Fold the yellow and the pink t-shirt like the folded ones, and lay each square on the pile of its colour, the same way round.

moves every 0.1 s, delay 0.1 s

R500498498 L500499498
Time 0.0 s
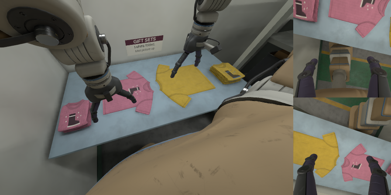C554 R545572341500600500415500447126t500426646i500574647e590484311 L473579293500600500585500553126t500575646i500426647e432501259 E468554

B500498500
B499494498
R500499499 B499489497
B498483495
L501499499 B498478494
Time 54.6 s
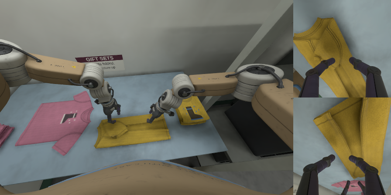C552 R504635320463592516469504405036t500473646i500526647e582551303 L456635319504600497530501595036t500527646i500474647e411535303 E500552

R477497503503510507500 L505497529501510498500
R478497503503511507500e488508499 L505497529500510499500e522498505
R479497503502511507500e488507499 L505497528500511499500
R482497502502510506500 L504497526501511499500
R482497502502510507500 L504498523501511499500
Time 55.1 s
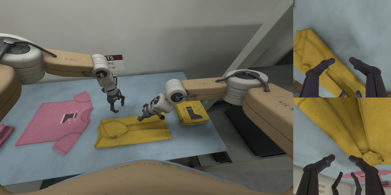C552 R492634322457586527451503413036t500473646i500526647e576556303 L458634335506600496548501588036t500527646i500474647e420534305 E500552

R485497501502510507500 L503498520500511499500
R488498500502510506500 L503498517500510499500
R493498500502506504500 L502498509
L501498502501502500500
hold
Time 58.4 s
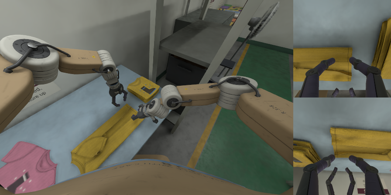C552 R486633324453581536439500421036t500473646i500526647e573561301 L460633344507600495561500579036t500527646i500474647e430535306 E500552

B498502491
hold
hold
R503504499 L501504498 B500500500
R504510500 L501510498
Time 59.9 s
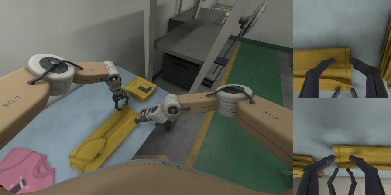C552 R488647325453581536440500420036t500473646i500526647e574569298 L461647344507600495561500579036t500527646i500474647e435548305 E500552

R500509498 L500508498
R500508499 L499507498
R500504499 L500504498
R501502499i500501500
hold
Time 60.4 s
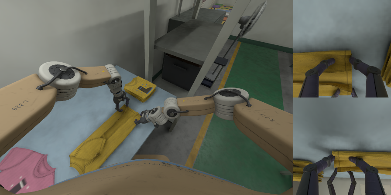C552 R488651325453581536440500420035t500473646i500525646e573570298 L461651344507600495561500579036t500527646i500474646e436551305 E500552

Ri500502501 Li500500501
Rt500505500i500497501 Lt500495500i500504501
R500502498 L499501497
R500502497t500505500i500496501 L498501496t500495500
R499502497t500505500i500496500 L498501496t500495500i500504501
R499502497t500505500i500496500 L498501496t500495500i500504501
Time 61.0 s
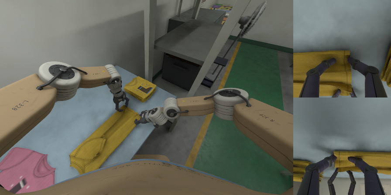C552 R488651324452581535440499420028t500478646i500522646e573571298 L460651344507600495561500579028t500522646i500477646e436551305 E500552

R499502497t500505500i500496501 L498501496t500495500i500504501
R499502497t500505500 L498501495t500495500i500504500
R500501497t500505500i500497501 L498501495t500495500i500504500
R500502497t500505500i500496501 L498501496t500495500i500504501
R499502496t500505500i500496501 L498501496t500495500i500503501
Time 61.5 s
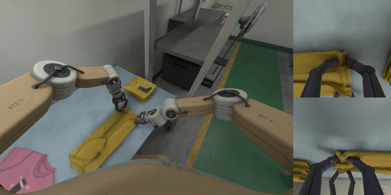C552 R487651323453581535440499420015t500485646i500517646e573571298 L459651343507600495561500579014t500514646i500483646e433550305 E500552

R499502496t500506500i500496501 L498501495t500495500i500503501
R499502496t500506499i500495500 L498501495t500494500i500504501
R499502496t500507499i500495500 L497501495t500499499
Rt500502499i500495500 Lt500500499i500504500
Rt500508497i500492497 Li500505500
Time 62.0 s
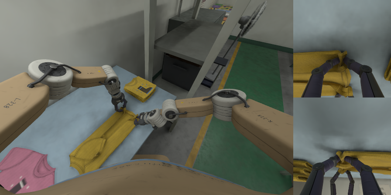C552 R486651322453580536439500420006t500490647i500512647e572571297 L458651341507600495561500579007t500511647i500487646e430550305 E500552

Rt500518491i500478489
Rt500527485i500467480 Lt500493497i500506497
Rt500528484i500465478 Lt500483492i500520490
Rt500527484 Lt500475486i500531481
Lt500474485i500533479
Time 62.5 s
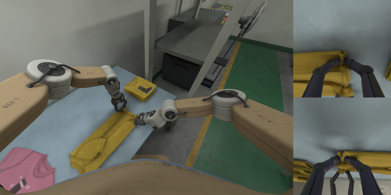C552 R486651322453580536439500420002t500492646i500510646e572572297 L458651341507600495561500579003t500510646i500491645e430550305 E500552

Lt500475486
R501501498 L500499498
R501496498 L500495498
R500490498 L499489498
R499486497 L498485497
R498484496 L498484495
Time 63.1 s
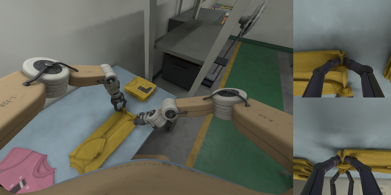C552 R486648321453581536440500420002t500492646i500510646e572571297 L458648341507600495561500579002t500510645i500491645e429548305 E500552

R498483495 L498483494
R497483495e497490505 L497483494
R497484495 L497483494
R496483494 L496483494
R495482493 L495483493
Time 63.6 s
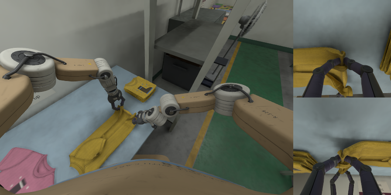C552 R484640319453581536440500420002t500492646i500510646e571566299 L457640338507600495561500579002t500510645i500491645e423542305 E500552

R495482491 L495482491
R494482490 L494481489
R493482489 L493481488
R492481488 L492481488
R493482488 L492483488
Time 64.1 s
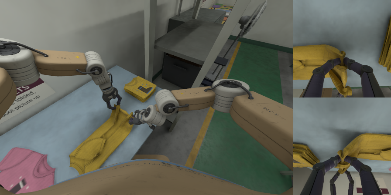C552 R481630314453581536440500420002t500492646i500510646e567562301 L453630333507600495561499579002t500510645i500491645e413534303 E500552

R496488492 L495489491
hold
hold
hold
hold
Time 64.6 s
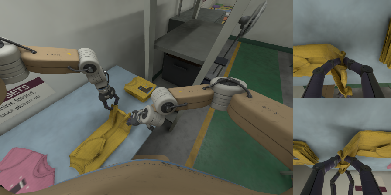C552 R479628312453581536440500420002t500492646i500510646e565561301 L451628332507600495561500579002t500510645i500491645e411532303 E500552

R500499499
B499501500
B495504500
B487510500
R500498497 B477517500
B468524500
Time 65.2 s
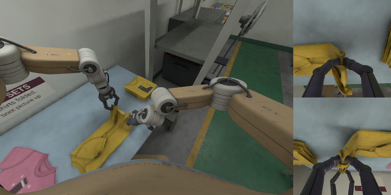C552 R479628312453581535440500420002t500492646i500510646e564561300 L451628331507600494561500579002t500510645i500491645e410532301 E500552

B461529500
B455534500
B452536500
B451537500
B453536500
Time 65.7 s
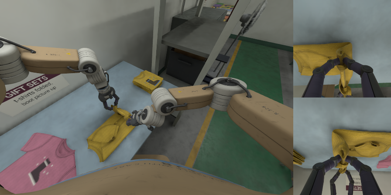C552 R479628312453581536440500420002t500492646i500510646e565561301 L451628331507600495561500579002t500510645i500491645e411532302 E500552

B455534500
B460530500
B466526500
B475519500
B485512500
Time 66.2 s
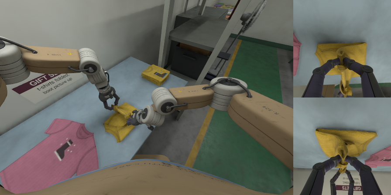C552 R480628313453581536439500420002t500492646i500510646e566561302 L452628332507600495561500579002t500510645i500491645e412532304 E500552

hold
hold
hold
hold
L499497497
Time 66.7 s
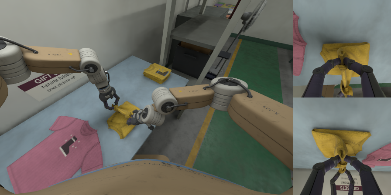C552 R479628312453581535439500420002t500492646i500510646e565561301 L451628332507600495561500579002t500510645i500491645e411532302 E500552

hold
hold
hold
hold
Re504517494
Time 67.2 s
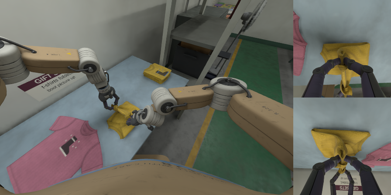C552 R479628312453581536440500420002t500492646i500510646e565561301 L451628332507600495561500579002t500510645i500491645e411532303 E500552

R500498498e506533487
Re504538482
Re502536480
Re499534478
Re496533476
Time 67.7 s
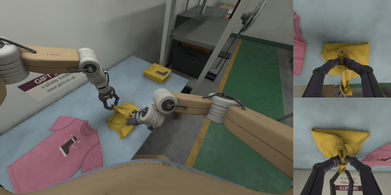C552 R479628312453581535440500420002t500492646i500510646e566576294 L451628332507600495561500579002t500510645i500491645e411532303 E500552

R499501496502500499500e494527478 L499501497501500499500
R496506492503500498500e492516486 L495505492503500498500
R493509489505501497500e492507492 L493509489505500497500
R492511488506501496500 L493511488505500496500
R492511488505500496500 L493512488505500496500
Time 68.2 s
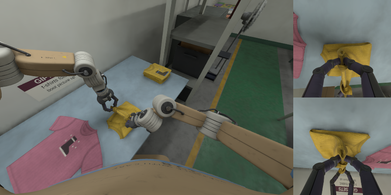C552 R477631309456581539439506421002t500492646i500510646e562588284 L449631329510599500561494579002t500510645i500491645e403535300 E500552

R494512489505500497500 L494512489505500496500
R495512490505500497500 L494512491505500496500
R496512491505500497500 L495512492504500497500
R495512491504500497500 L495513492504500497500i500533480
R496513492504500498500 L496513492504500497500
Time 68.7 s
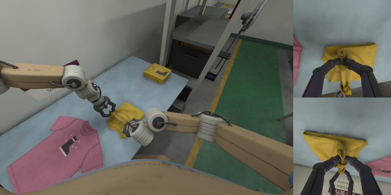C552 R474637305461580546440516421002t500492646i500510646e559587284 L446637325516598507560484578002t500510646i500491645e396539296 E500552

R496512493504500498500 L496513493504500497500
R497513494504500497500 L497513493504500497500
R498510495 L498510495503500498500
R499505497501500499500 L499504497
hold
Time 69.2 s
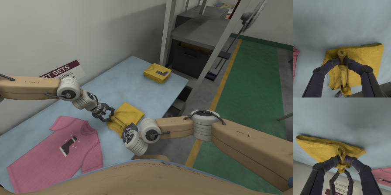C552 R472645302465578551441524423002t500492646i500510646e554585285 L444645322521597513559476577002t500510646i500491645e390545292 E500552

hold
R501498498
hold
hold
L501498500
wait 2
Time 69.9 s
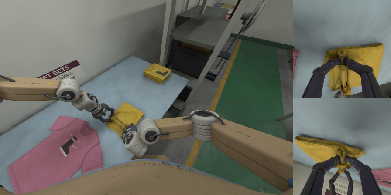C552 R472645302465579551441524423002t500492646i500510646e554585285 L444645322521597514559476577002t500510646i500491645e390545292 E500552

L501499499
hold
Ri500466479 Li500532480
R501499499500500501500t500518489i500475485 Lt500483491i500524487
R501499498499500501500t500499497i500496496 L501498499499500501500t500500497i500503497
R500499498498499502500t500484499i500513500 L500498498498500502500t500514500i500486501
R500499497498499502500t500482500i500517501 L500498497498500502500t500516501i500482502
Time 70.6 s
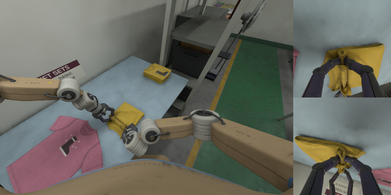C552 R472645302465579551441523423003t500490646i500510645e554585285 L444645322521597513559477577003t500511645i500491645e390545292 E500552

R500498497498500501500t500484501i500517503 L499499497498500501500t500515501i500481502
R499498496498500501500t500494500i500508501 L499499496498500501500t500506500i500491501
R498498496498500502500t500499500 L498498496498500502500t500501500i500498500
R498499496498500502500i500499500 L499498495498500502500
R497499495497500503500t500503500i500494499 L498499494497500503500t500496499i500507499
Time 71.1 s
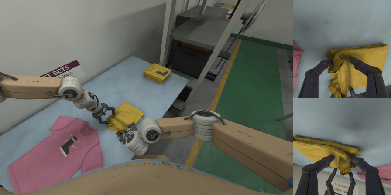C552 R471645300462580547441518422038t500472646i500527646e555586285 L443645321518598509560481578038t500528646i500473646e391544293 E500552

R496498493495500504500t500507498i500489497 L496499493495500504500t500492498i500513497
R495498491494500504500t500508498i500488497 L494498491494500505500t500491498i500513497
R493499489494500505500t500504499i500494499 L493498489494500505500t500495499i500507498
R492499487494500505500t500495502i500509503 L492498488494500505500t500498500i500501500
R492498486494500505500i500511503 L492498487494500505500t500500501i500498502
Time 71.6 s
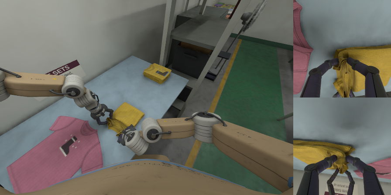C552 R467645297457581540440507421019t500480644i500515644e556587284 L440645317512599501560492579017t500519644i500486644e394543295 E500552

R492498487494500505500 L493499487494500505500i500497502
R493499489495500505500 L494499489494500505500
R495499492494500505500 L495498492494500505500
R497498494494500504500 L497498494494500504500i500499501
R500495497496500503500 L499495497496500503500t500508501i500491501
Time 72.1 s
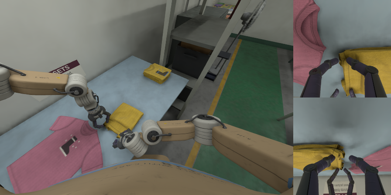C552 R463645291450581532439494421036t500474646i500526647e556589282 L436645311503599490560506579019t500519645i500483645e397543297 E500552

R501492499 L501491498
R501486499 L501485499t500506501
R501481498 L501480499
R500476498 L501477498
R500475499 L501475499e497483499
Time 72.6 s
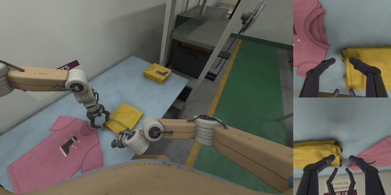C552 R463639290448580529440489421036t500474646i500526647e556590281 L435639310501599487560510579036t500527646i500474647e397538297 E500552

R501483500 L500483499e499487500
hold
L501498499
hold
R501499499501499500500 L502498499
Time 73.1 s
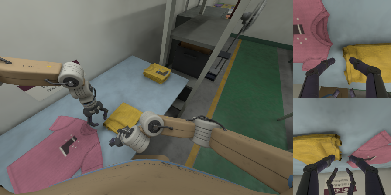C552 R463633290448580529440489421036t500474646i500526647e554590280 L435633310500599486560511579036t500527646i500474647e397534297 E500552

R506499501503495499500 L505499501
R512499503505491498500 L509499504501499501500
R517499505506488497500 L512499507
R520500506505487496500 L513500508
R523501506504487495500 L514500508501499501500
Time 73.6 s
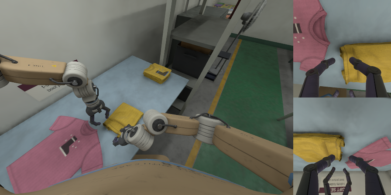C552 R468633292447580527451497413036t500474646i500526647e561588284 L439633313500599487559511580036t500527646i500474647e401535299 E500552

R525501506503488494500 L515500509
R528500507503488493500 L517500510
R531501507503488492500 L518500511501499501500
R535501508502489491500e518481515 L519500512
R537500507501490490500e518473520 L520500512
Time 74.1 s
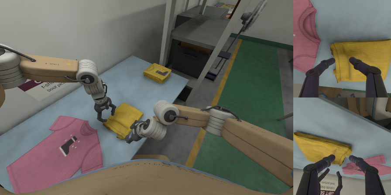C552 R482635296451585521472507404036t500474646i500526647e570582290 L447634319498599488558511581036t500527646i500474647e411536303 E500552

R538499507500490490500e518467521 L520500511501499501500
R540498507500491489500e519465520 L520500512
R541496507499493489500e518463518 L519500513
R541496506499494489500e519463516 L519500512501499500500
R540495505498494490500e517463512 L519500512501499501500
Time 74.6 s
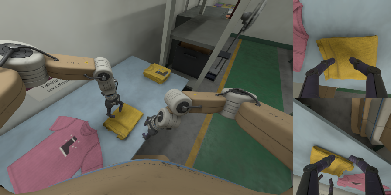C552 R501635299464592515488511401036t500474646i500526647e578568298 L456635325497599488557511581036t500527646i500474647e421538305 E500552

R541493504498495490500e516461510 L519500512501499501500
R540491503497496490500e514464507 L518501511502499501500
R540491503497497490500e513466504 L517501510
R539490502497498490500e513468502 L516500510501499501500
R538489500497498491500e512469500 L515499510
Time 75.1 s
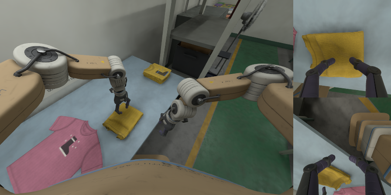C552 R523632302479597509498509400036t500474646i500526647e587549303 L466636332496599490555511583036t500527646i500474647e435540306 E500552

R538487499496499491500e515474498 L514500509501499500500
R538485498496500491500e514473497 L513500508501499500500
R537483495496500491500e513470496 L511500507501499501500
R533481494496500492500e509470494 L509500505
R520486495497500495500e506479496 L506499502
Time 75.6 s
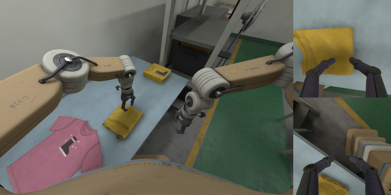C552 R545625301496600502501502400036t500474646i500526647e596531301 L473638338495599490554511584036t500527646i500474647e451544303 E500552

R507494497e500493498 L501499499501500500500
Re498499500
R498500499500500499500
hold
hold
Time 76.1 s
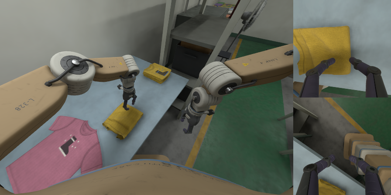C552 R549622300500600500501500400036t500474646i500526647e596527300 L475636339494599491554511584036t500527646i500474647e451543302 E500552

hold
L498499497
R498498499 L497499496
hold
hold
hold
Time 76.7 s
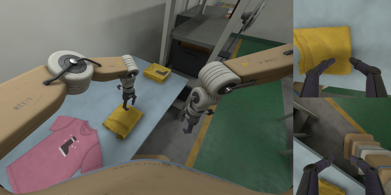C552 R549621300500600500501500400036t500474646i500526647e596527301 L474636338494599491553511584036t500527646i500474647e450543303 E500552

L500504500500499498500
L501510502499499496500
L501512503498498496500
L502511503498499496500
L502510501499499495500
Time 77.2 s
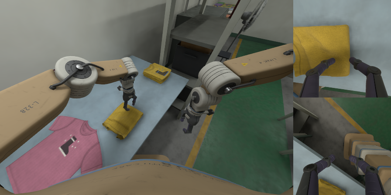C552 R549621300500600500501500400036t500474646i500526647e596527301 L475640340499599489552510585036t500527646i500474647e453547302 E500552

L500510500499499495500
L498509499
L499508498
L499507498
L499508497
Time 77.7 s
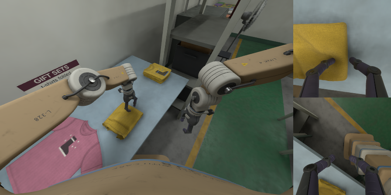C552 R549621300500600500501500400036t500474646i500526647e596527301 L476646341504599487552509585036t500527646i500474647e456554299 E500552

L499507497
L499505496e496501499
L498503496e496498501
L498501497e498500500
Li500499501
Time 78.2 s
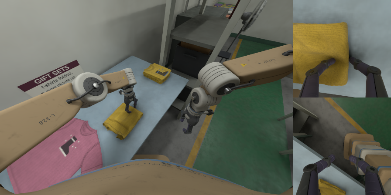C552 R549622300500600500501500400036t500474646i500526647e595528301 L476651341504599487552509585035t500527646i500475646e456556299 E500552

hold
Lt500495500i500503501
L498500497
L497501496t500495500i500504501
L497501496t500495500i500504500
